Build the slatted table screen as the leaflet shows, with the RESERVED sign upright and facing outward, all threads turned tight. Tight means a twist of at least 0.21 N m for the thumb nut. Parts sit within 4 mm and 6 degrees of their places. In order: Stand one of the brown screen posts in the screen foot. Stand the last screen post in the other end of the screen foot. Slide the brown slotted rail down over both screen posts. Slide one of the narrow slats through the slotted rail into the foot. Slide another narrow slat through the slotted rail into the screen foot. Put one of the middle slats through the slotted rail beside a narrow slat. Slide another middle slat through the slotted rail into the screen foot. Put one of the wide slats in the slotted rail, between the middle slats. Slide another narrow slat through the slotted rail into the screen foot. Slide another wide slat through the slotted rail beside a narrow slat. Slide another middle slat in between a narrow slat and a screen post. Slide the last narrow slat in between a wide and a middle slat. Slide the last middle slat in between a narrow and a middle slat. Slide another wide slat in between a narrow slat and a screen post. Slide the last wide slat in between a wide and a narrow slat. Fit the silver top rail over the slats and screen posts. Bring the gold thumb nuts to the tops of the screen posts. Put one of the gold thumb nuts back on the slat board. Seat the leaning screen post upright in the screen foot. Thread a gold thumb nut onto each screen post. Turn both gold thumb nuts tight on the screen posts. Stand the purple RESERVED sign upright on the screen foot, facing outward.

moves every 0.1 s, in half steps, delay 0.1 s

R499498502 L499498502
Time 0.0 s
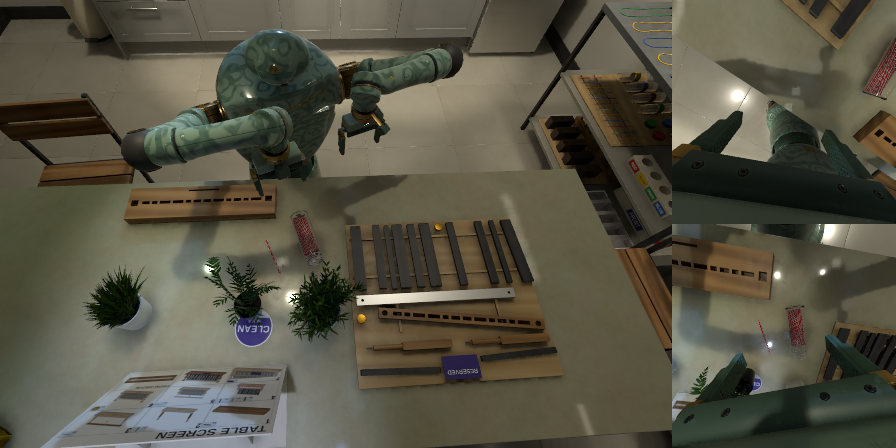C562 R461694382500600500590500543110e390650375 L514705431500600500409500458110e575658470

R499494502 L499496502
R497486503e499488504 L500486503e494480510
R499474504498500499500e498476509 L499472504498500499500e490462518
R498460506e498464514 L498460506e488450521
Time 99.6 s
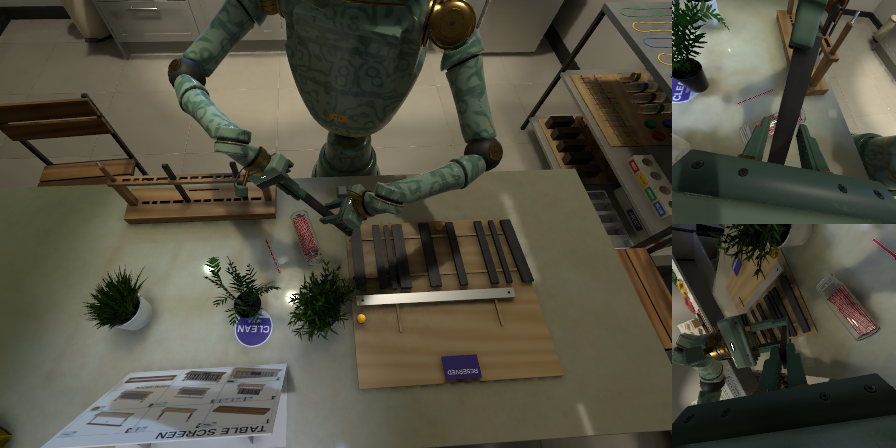C562 R475691373567572482430570517009e397655442 L488706369429567519526500597037e591670395

L503498500
R497498500503502500500 L510492498
R490494505506504502500 L519484496500498500500
R468484513515514507500 L541478492505494497500
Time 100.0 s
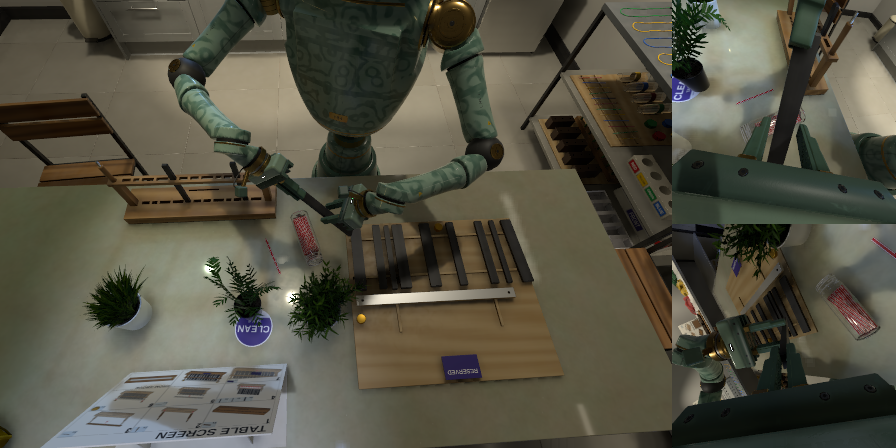C562 R475690373567572482431569519009e397655442 L489705369428567519526500597037e591670395

R444470523527526515500 L565480492512488489500
R416458534539542522500 L590498490522472477500
R398450540546554529500 L610520491531458466500
R389446542547560532500 L621534493534448460500
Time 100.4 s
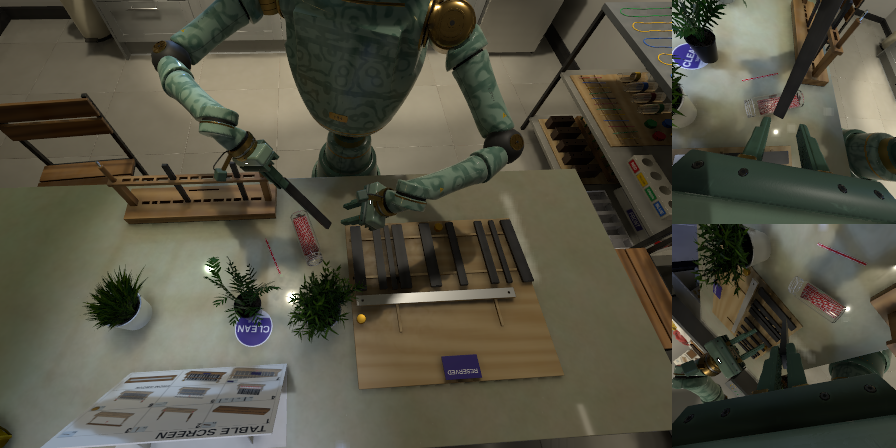C562 R464685377556581484430557543009e390645445 L502703367433572518514489598037e601664396

R384444544544564532500 L627540492535442456500
R384444544538566532500e471402531 L629542494532436456500
R386444545533566536500 L629544494529434456500
R389444548527564536500 L629544494525434458500
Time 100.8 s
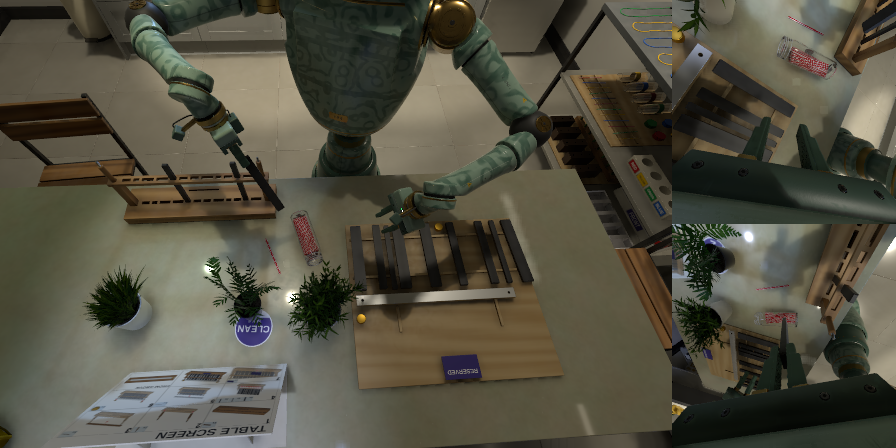C562 R436672387526596492456519588009e382625451 L531712365453587512460467586037e614654400

R396450548521560534500 L627542492521432460500
R418468551513546524500 L627540492514428462500
R445488550507528516500 L629540494511428462500
R473500538505512510500 L629540494507428464500
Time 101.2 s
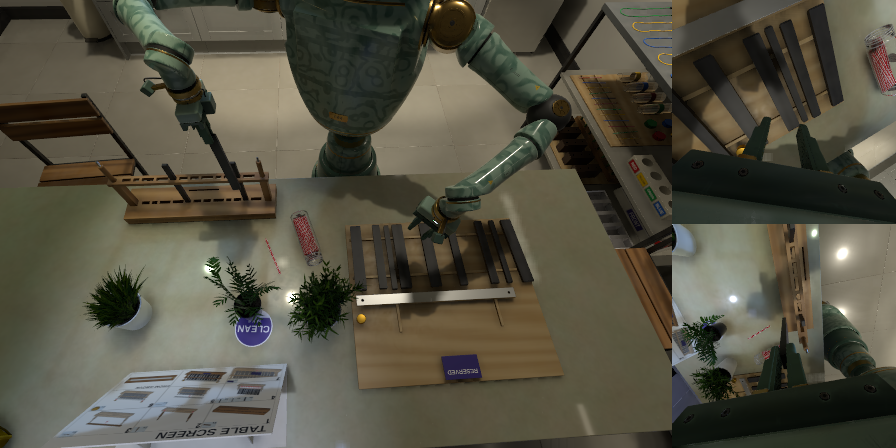C562 R417664397503600498490502599009e379612459 L559722363475597506416475548037e623646406

R492504519 L627540492501430464500
R499502507 L620542491499438470500
L605542494498452477500
L575538498498472487500
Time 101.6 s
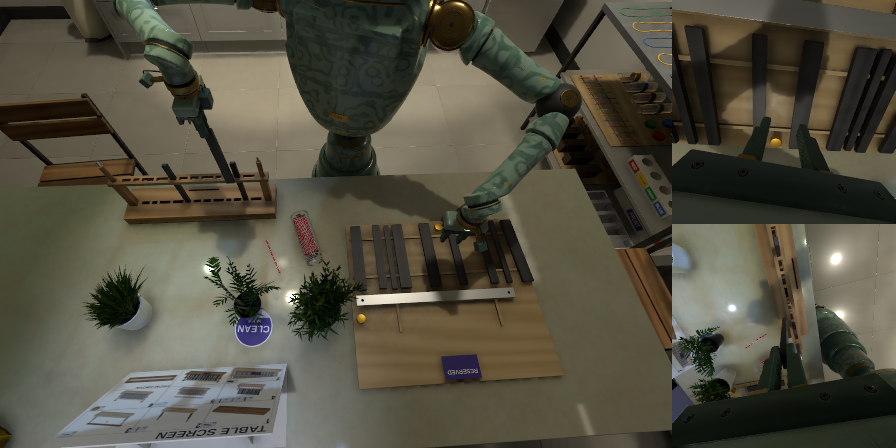C562 R415664401500600500493500600009e377611463 L585731361496600501400496501037e627642410

L544530501498488493500
L521518500
hold
hold
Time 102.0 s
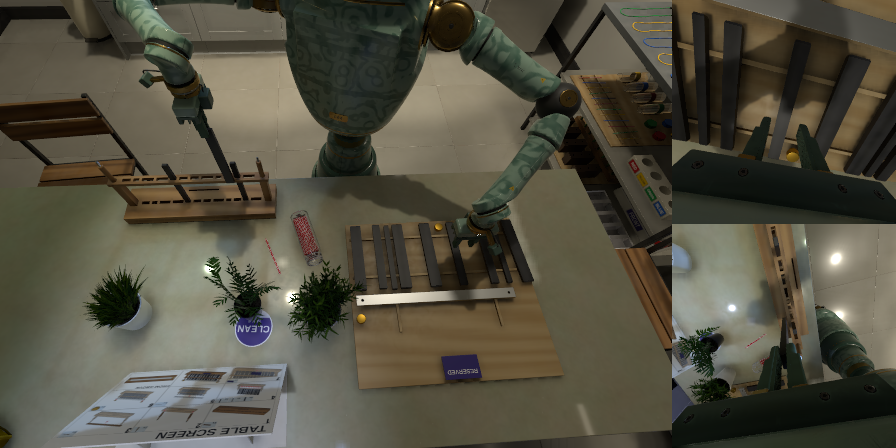C562 R415664401500600500493500600009e377611463 L594736361500600500400500492037e628643411

L499500502
hold
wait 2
R499502507 L500510500
R500502516 L498524499
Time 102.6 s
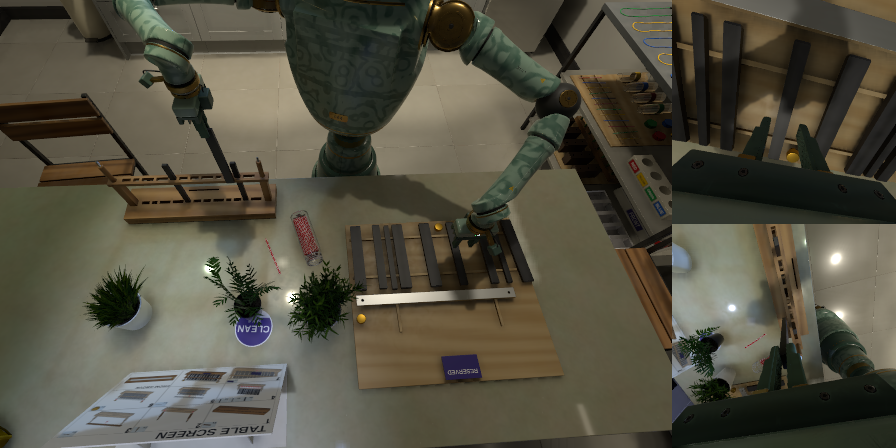C562 R415664401500600500493500600009e377611463 L593737361500600500400500493037e628643411

R499504523499500502500 L497542500
R499506526500498503500 L499554502499500502500
R499508520 L500552500
R497514513 L500542500
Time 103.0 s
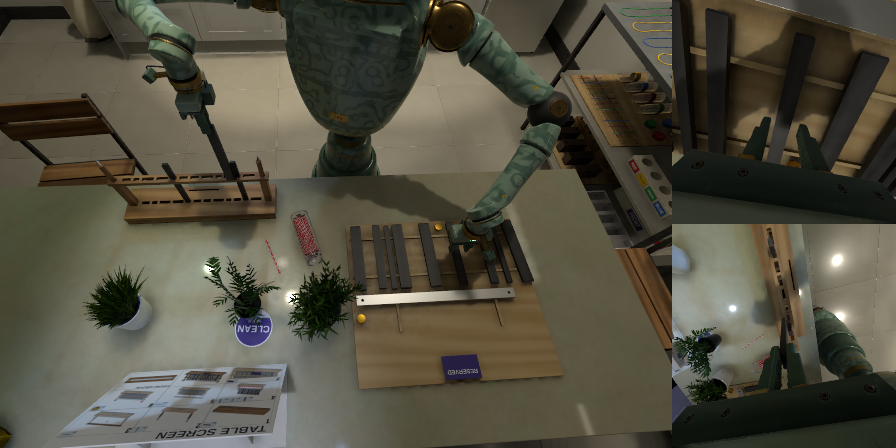C562 R415665405499600498492501600009e376611467 L593747360500600500400500492037e625648410

R496524507 L498526499
R498532506 L498516499500500500463
R497536503
R496532502
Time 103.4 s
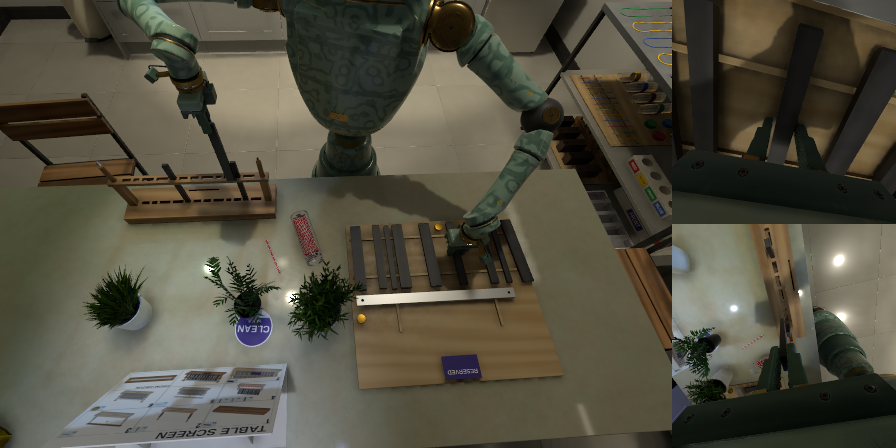C562 R415667406499600497492503600010e375612468 L593752360499600500400499492024e623652410

R497524503
hold
hold
hold
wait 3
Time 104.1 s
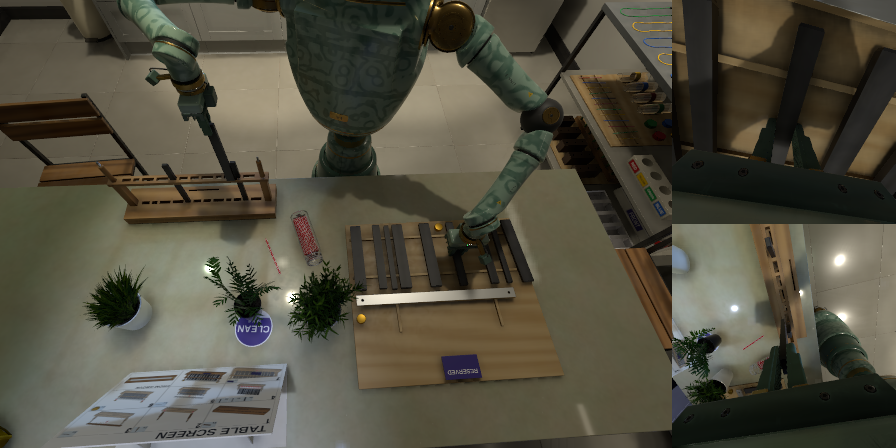C562 R415667406499600497492503600009e375613468 L593752360499600500400499492023e623653410

L498498499
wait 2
R499516504 L498486499
R498510506 L498472499
R496504505 L498452499
R496498505 L498442499
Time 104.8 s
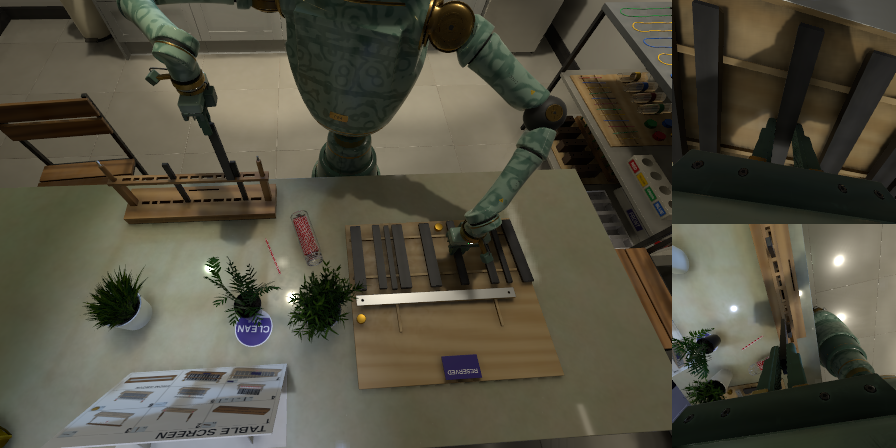C562 R415667406499600498492502600009e375613468 L593748360500600500400499492023e624651410

R498496506 L499452502
R496498505 L499470502
R496504505
R497508503 L500496500
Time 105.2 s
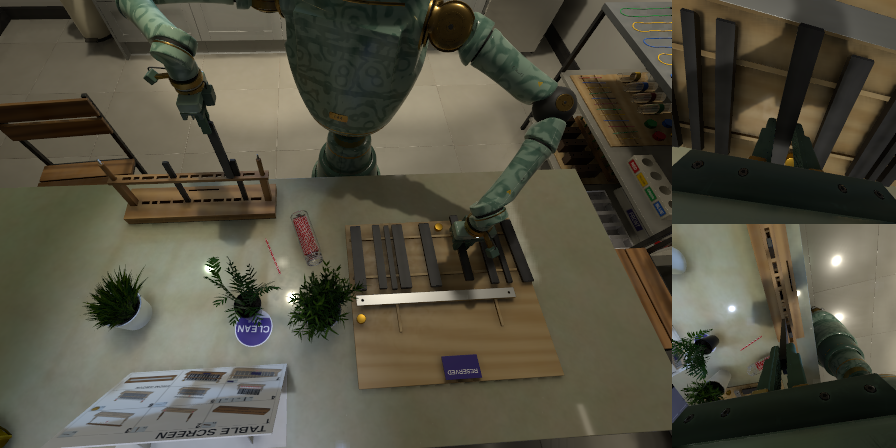C562 R414667406499600499492501600009e375613468 L593739360499600500400499492023e627645411

R497510503
R499512502
hold
hold
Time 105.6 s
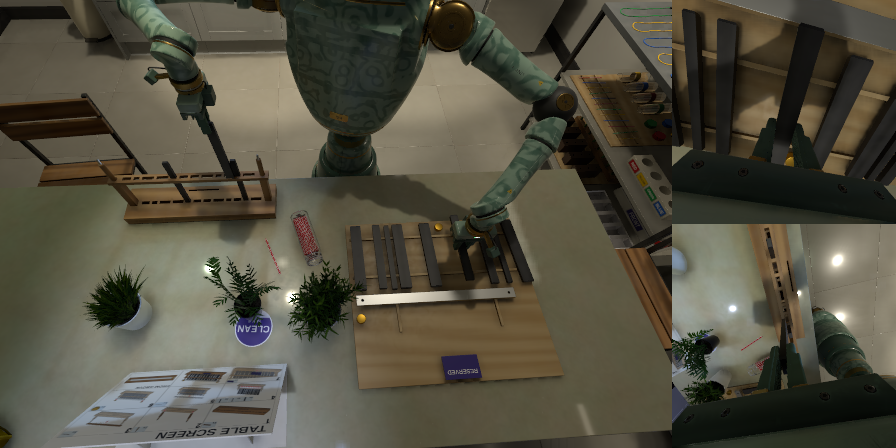C562 R414667407499600498492502600009e375613469 L593739360499600500400499492023e627645411

R497512503
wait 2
R497508503
R499504502
R499500502
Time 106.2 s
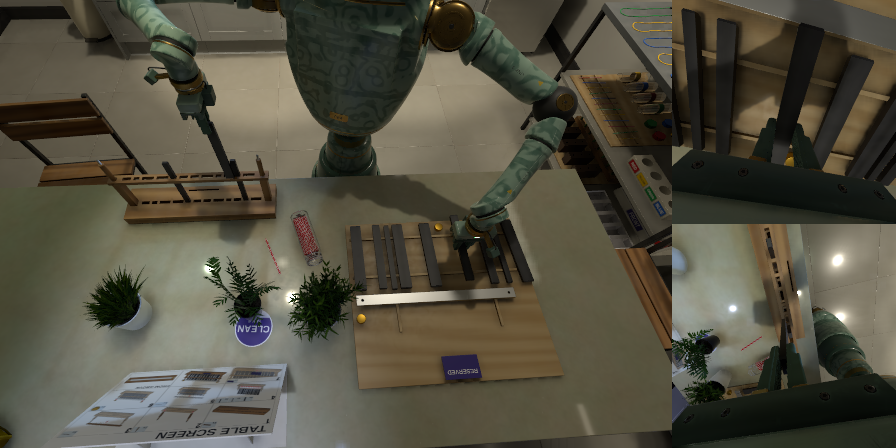C562 R414667407499600498492502600009e375613469 L593739360499600500400499492023e627645411

R500498500
R500498500
R501498498
R500502500
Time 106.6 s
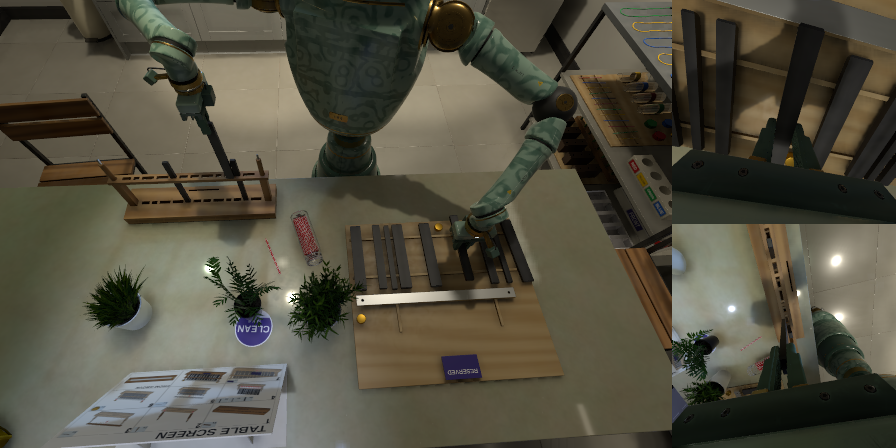C562 R414667406499600499492501600009e375613468 L593739360499600500400499492023e627645411

R500508500
R502510501
R500512503 L499500502
hold
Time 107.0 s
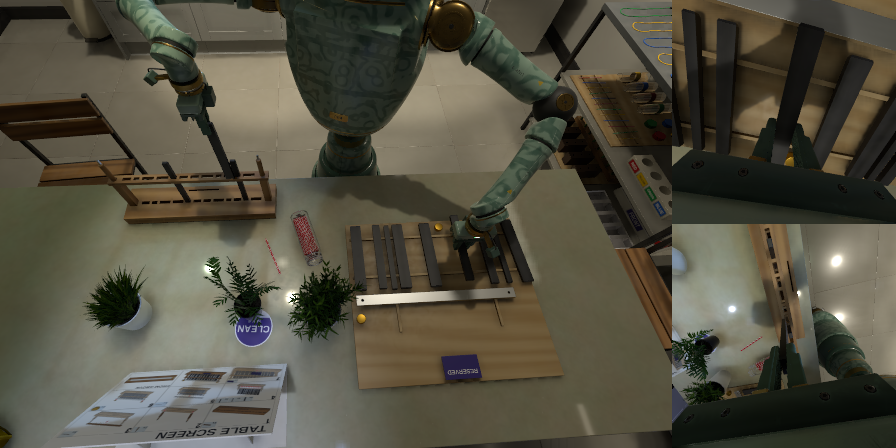C562 R414667406499600499492501600009e375613468 L593739360499600500400499492023e627645411

hold
hold
R499508502
R499504502
R500500503
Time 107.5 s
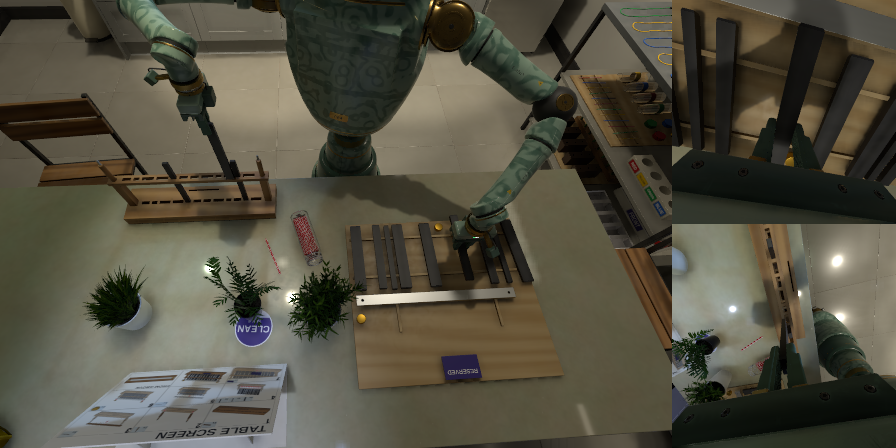C562 R414667406499600499492501600009e375613468 L593739360499600500400499492023e627645411

R503498503
R505498504
R506498502
R504502501
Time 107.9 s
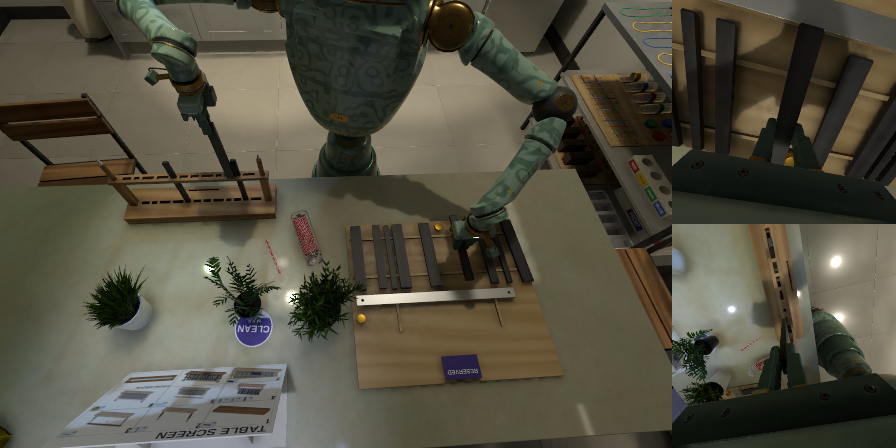C562 R415667406499600499492501600009e375613468 L593739360499600500400499492023e627645411

R502508501
R499510502
R499512502503500500500
hold
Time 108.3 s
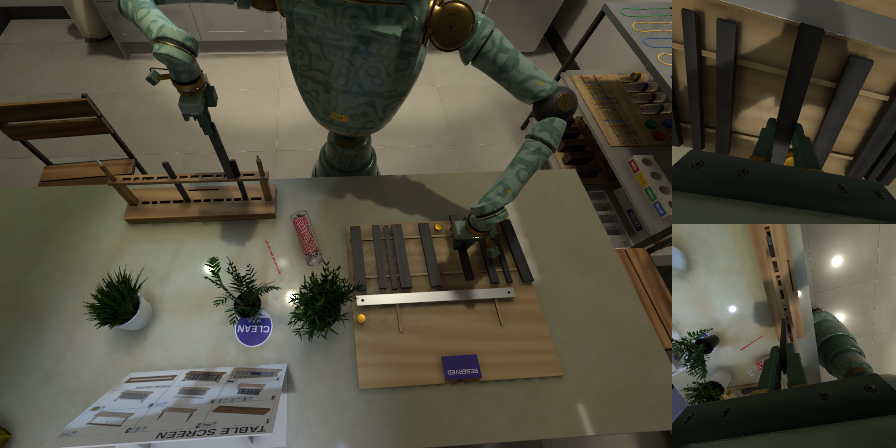C562 R415667406499600499492501600009e375613467 L593739360499600500400499492023e627645411

hold
hold
R499508504
R499504504
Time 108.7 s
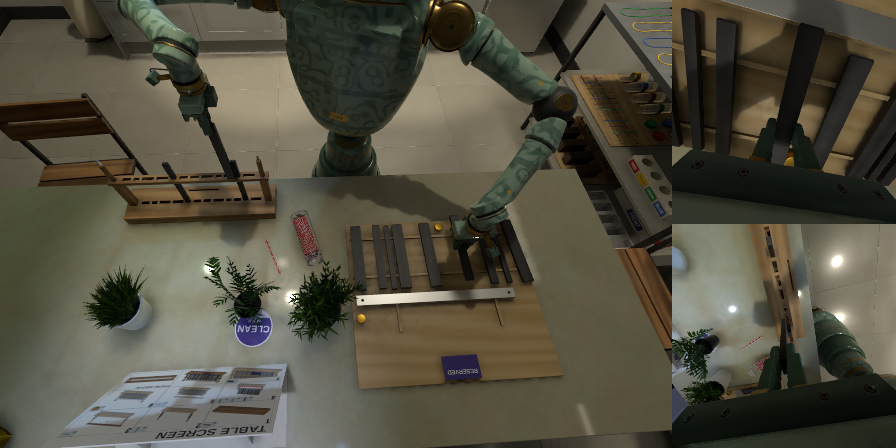C562 R415667406499600499492501600009e376613467 L593739360499600500400499492023e627645411

R499500504
R497498503
R496498505
R495498506
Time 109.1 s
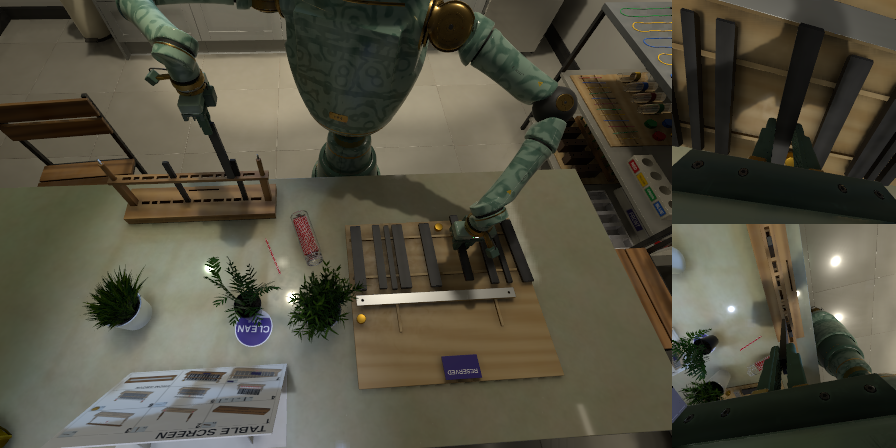C562 R415667406499600499492500600009e376613467 L593739360499600500400499492023e627645411

R498504506
R499508504
R497510503
R497512503
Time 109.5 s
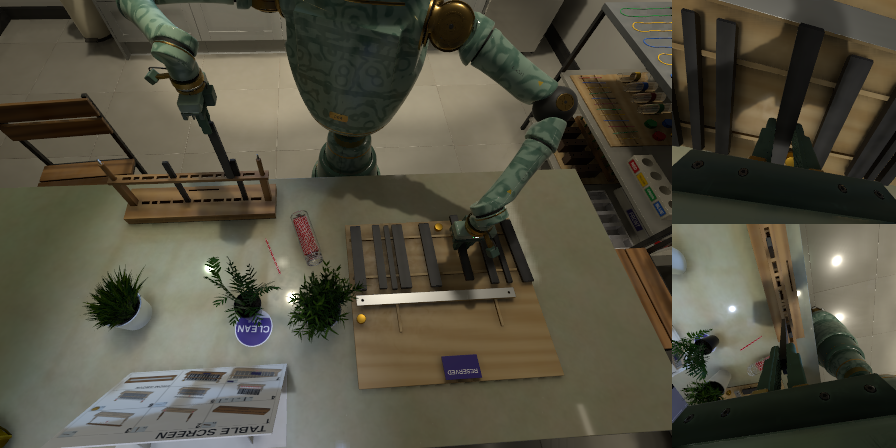C562 R414667407499600499492501600009e375613468 L593739360499600500400499492023e627645411

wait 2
R497508503
R497504503
R497500503
R497498503
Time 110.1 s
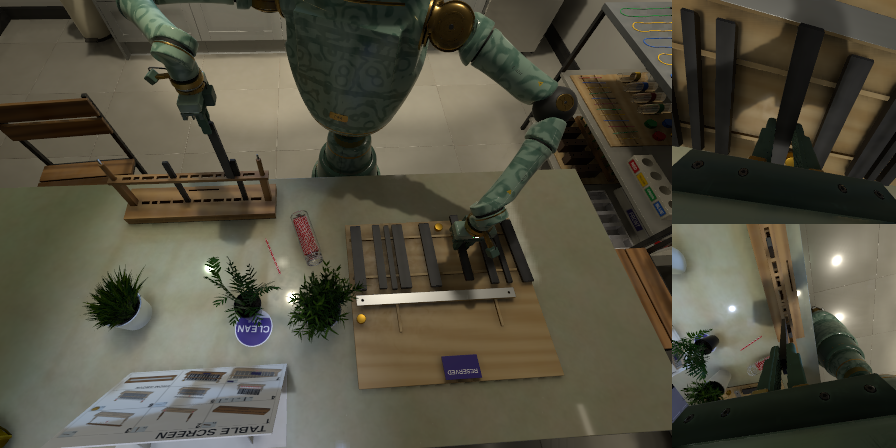C562 R414667407499600499492501600009e375613469 L593739360499600500400499492023e627645411

R497498503
R497498503
R497502503
R497508503
R497510503
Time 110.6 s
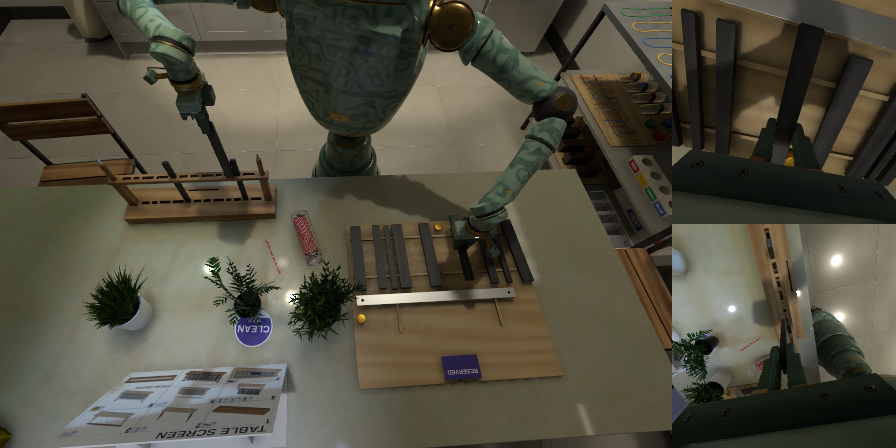C562 R414667407499600499492501600009e375613469 L593739360499600500400499492023e627645411

R497512503
hold
R499512502
hold
hold
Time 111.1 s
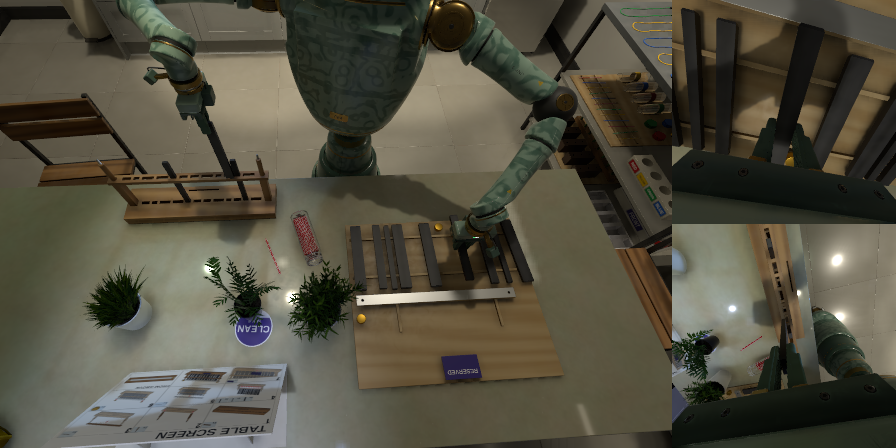C562 R414667407499600499492501600009e375613469 L593739360499600500400499492023e627645411

R497508503
R497504503
R500500503
R500498503
R503498503
